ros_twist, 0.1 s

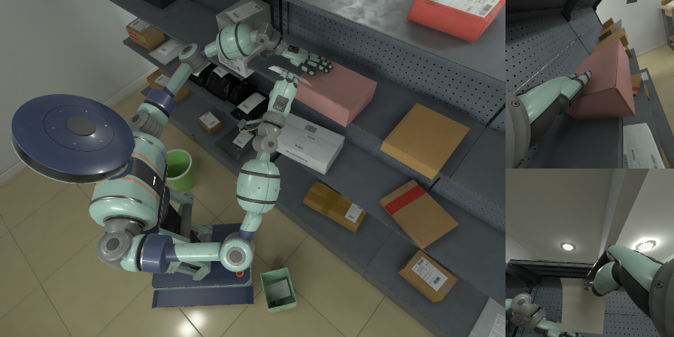R 577 202 1478, 23 95 -19, 40 8 91, 0, tips 14 42 123, 17 52 125, 6 45 62, -10 43 55. L 663 419 1267, 23 -5 -97, -93 27 -23, 31, tips 56 -104 74, 27 -144 96, 4 -156 99, -18 -146 97. Camera 527 -483 2091, -8 52 -85, 99 -3 -10

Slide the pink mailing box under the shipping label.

right_twist: {linear: {x: 0.014, y: 0.038, z: -0.075}, angular: {x: 0.20, y: -0.45, z: -0.04}}
right_gripper: {position: 0.000}
right_thumb: {thumb_x: 0.000, thumb_y: 0.000, thumb_z: 0.000}
right_index: {index_x: 0.000, index_y: 0.000, index_z: 0.000}
right_middle: {middle_x: 0.000, middle_y: 0.000, middle_z: 0.000}
right_ring: {ring_x: 0.000, ring_y: 0.000, ring_z: 0.000}
left_twist: {linear: {x: -0.113, y: 0.082, z: 0.005}, angular: {x: 0.00, y: 0.00, z: 0.00}}
left_gripper: {position: 0.016}
left_thumb: {thumb_x: 0.000, thumb_y: 0.000, thumb_z: 0.000}
left_index: {index_x: -0.005, index_y: 0.012, index_z: 0.007}
left_middle: {middle_x: -0.002, middle_y: 0.012, middle_z: 0.011}
left_ring: {ring_x: -0.006, ring_y: 0.012, ring_z: 0.007}
